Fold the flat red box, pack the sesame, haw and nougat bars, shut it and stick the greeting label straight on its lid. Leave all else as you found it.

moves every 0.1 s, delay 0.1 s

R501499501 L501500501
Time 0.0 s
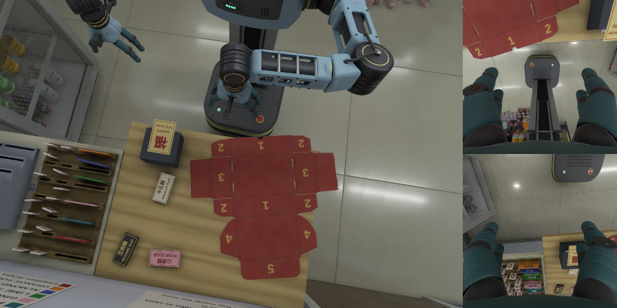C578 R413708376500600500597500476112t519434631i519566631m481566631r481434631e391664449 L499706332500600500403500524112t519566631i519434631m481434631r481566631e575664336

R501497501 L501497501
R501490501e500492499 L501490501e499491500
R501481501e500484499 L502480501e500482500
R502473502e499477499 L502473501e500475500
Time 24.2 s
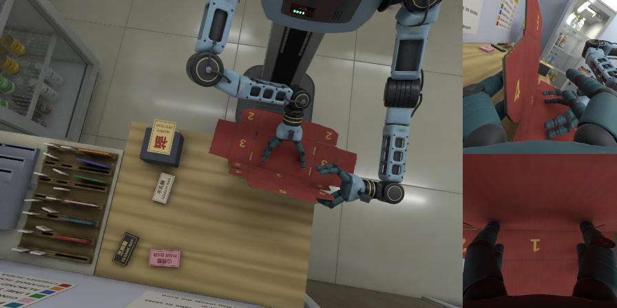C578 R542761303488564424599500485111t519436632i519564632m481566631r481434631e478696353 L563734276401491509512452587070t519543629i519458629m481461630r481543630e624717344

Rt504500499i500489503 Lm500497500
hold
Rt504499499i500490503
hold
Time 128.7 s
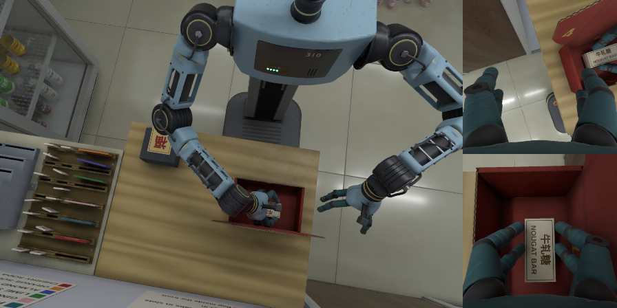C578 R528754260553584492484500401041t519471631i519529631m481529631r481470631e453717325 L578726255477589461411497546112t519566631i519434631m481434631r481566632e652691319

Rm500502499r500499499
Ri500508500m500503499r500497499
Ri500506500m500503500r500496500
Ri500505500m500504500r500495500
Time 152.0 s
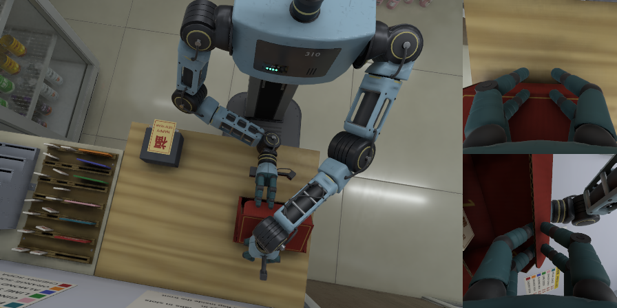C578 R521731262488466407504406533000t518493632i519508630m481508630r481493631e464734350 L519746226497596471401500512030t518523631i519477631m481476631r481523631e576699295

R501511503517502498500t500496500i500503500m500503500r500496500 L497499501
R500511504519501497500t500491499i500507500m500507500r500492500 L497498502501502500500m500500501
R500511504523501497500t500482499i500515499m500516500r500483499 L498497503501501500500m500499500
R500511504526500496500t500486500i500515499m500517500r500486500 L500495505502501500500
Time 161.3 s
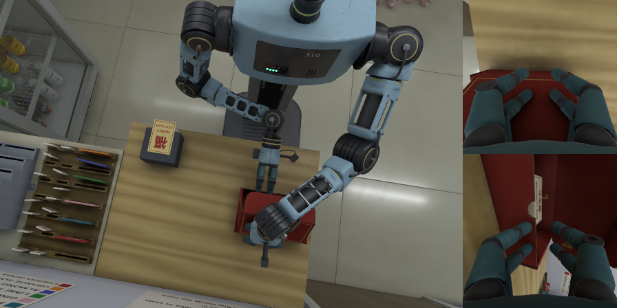C578 R523748276486535407495406466025t519482631i519523631m481523631r481481631e466737366 L520737237497598480401500514030t518523631i519477631m481480630r481523631e580701295

R492487522519498494500r500496500 L514482491511501517500
R484484516521498490500t500496500 L520479491512502520500r500501500
R474482505520499486500 L525478489512502520500m500498500
R468480498520499483500 L529480487511502519500
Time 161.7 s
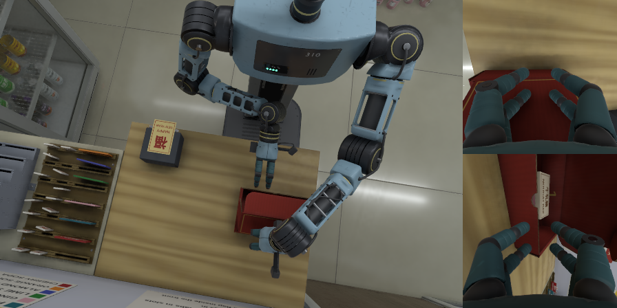C578 R521745282490552415490415449029t519478631i519523631m481523631r481478631e464736368 L523733235481598490403483514030t518523631i519477631m481478631r481523631e584700294

R464480495519499482500 L535483483509502517500
R463479494519499482500 L541486480508502515500
R463479494519499482500 L549487480505501510500
R464479493519499482500 L554486483
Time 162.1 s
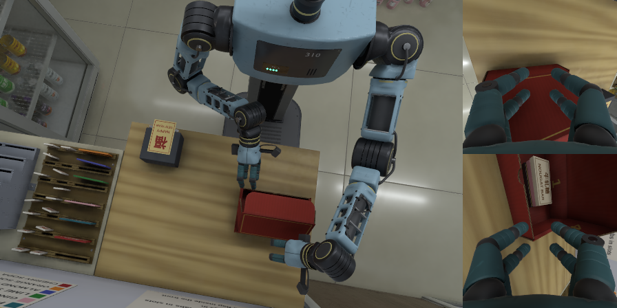C578 R509739281504571430475433431030t519477631i519523631m481523631r481477631e459735368 L534726229461592502409461513030t518523631i519477631m481477631r481523631e591699292

R466479492518499482500 L560484488499500500500
R469479491517499483500e499497471 L565483492497499495500
R474478489515499485500e495494466 L565482496494500493500
R479477486513499487500e488490463 L562483499492502493500
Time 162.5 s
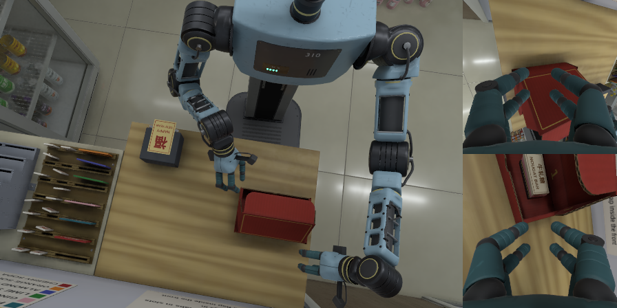C578 R498732279522582447464456418030t519477631i519523631m481523631r481477631e458735361 L553721224458590503410458513030t518523631i519477631m481477631r481523631e601696291

R484476483510499489500e485486462 L547485508488511495500e539502509
R487476482508500490500e483483464 L531487517484521498500e542506514
R489475481507500490500e483481466 L516490526480530500500e544509518
R490475481507500491500e482479468 L508491530478535502500e543509522
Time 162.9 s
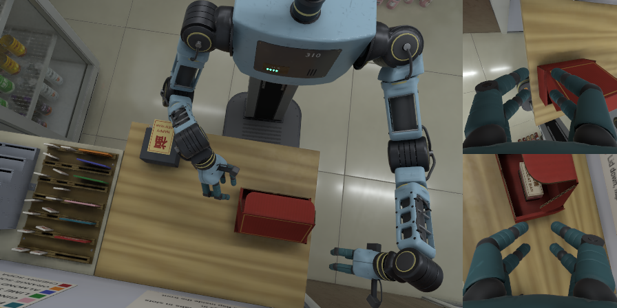C578 R492724273535584459460474412030t519477631i519523631m481523631r481477631e454730349 L571716225463593495410466527030t518523631i519477631m481477631r481523631e614697293

R491475480506500491500e483477470 L504492532478537503500e539509523
R491476480506500491500e483476472 L503492532478538504500
R490476480506501491500e484475475 L503492532478538504500
R490476480506501491500e486474476 L503492532477538504500
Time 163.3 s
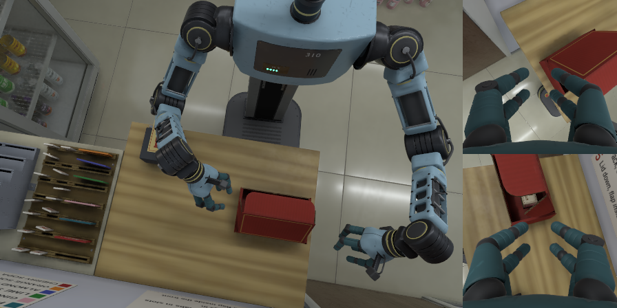C578 R489716266544583466457486411030t519477631i519523631m481523631r481477631e448723338 L574713234457589487431477569030t518523631i519477631m481477631r481523631e629701301

R492481486505500493500e490480483 L503492532477538504500
R496489493502500496500 L503493531478537504500
L502494524484528503500
L501497514491516502500
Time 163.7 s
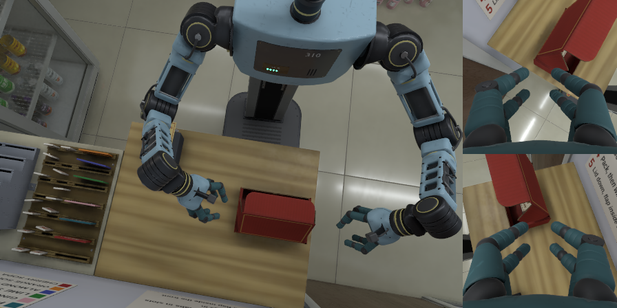C578 R486709260551581471456495410030t519477631i519523631m481523631r481477631e444716332 L575710246445582485474501597030t518523631i519477631m481477631r481523631e639704312

hold
hold
hold
R503510497495488500500e491496504 L495509497496512502500
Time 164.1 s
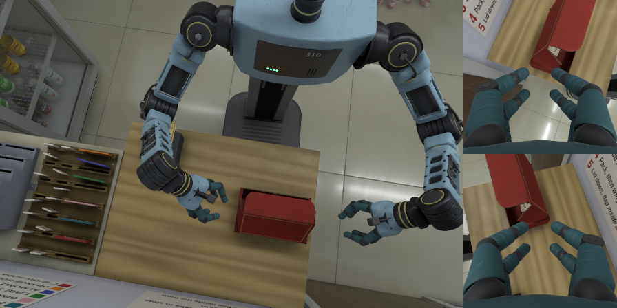C578 R486709260551581470456495410030t519477631i519523631m481523631r481477631e444716332 L575709248443581485482505598030t518523631i519477631m481477631r481523631e640704313

R506520493490477499500e491497505 L491519494491524504500
R507528489486468499500 L488528490487533505500
R507530487485466498500 L487530489486535505500
R507530487485466499500 L486530489486535505500
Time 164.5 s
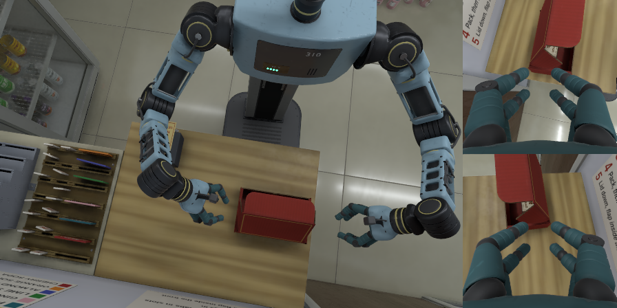C578 R488715258557578475476487404030t519477631i519523631m481523631r481477631e442715333 L573714246438578492504513599030t518523631i519477631m481477631r481523631e637706312

R508530488485466499500 L486529490486534505500
R509527490485469499500 L486526490486532505500
R510523491487473499500 L486524492488529505500
R513516494491481499500 L485517497491521503500
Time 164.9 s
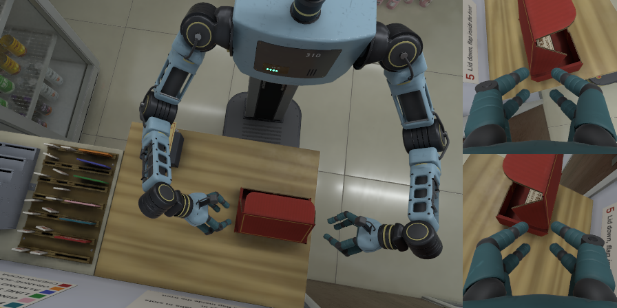C578 R490725254566574487515470406030t519477631i519523631m481523631r481477631e444715331 L568725242433574507541529586030t518523631i519477631m481477631r481523631e630708307

R515510497495489500500 L484510501494512502500
R517504500 L483504505
R518501502 L482501506
R519500502 L482500507
